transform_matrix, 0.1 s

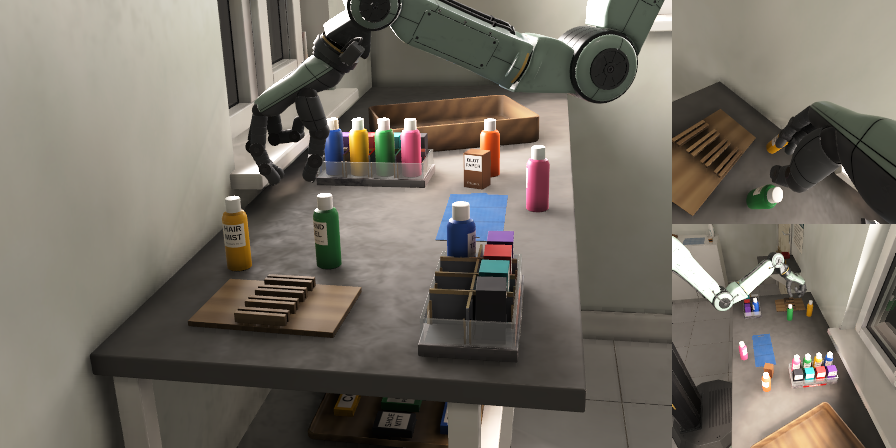R 671 200 160, 0 0 -100, 100 -2 0, 30, tips 19 32 148, 31 80 150, 8 81 150, -13 48 79. Base. Camera 393 1310 482, 18 -92 -34, -98 -17 -6
matrix: 0.017 1.000 -0.003 0.671 1.000 -0.017 -0.002 0.200 -0.002 -0.003 -1.000 0.160; gripper: 0.030; thumb: 0.019 0.032 0.148; index: 0.031 0.080 0.150; middle: 0.008 0.081 0.150; ring: -0.013 0.048 0.079
base: 0.000 0.000 0.000

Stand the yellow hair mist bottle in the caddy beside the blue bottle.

matrix: 0.258 0.966 0.005 0.719 0.966 -0.258 -0.001 0.190 0.000 0.005 -1.000 0.160
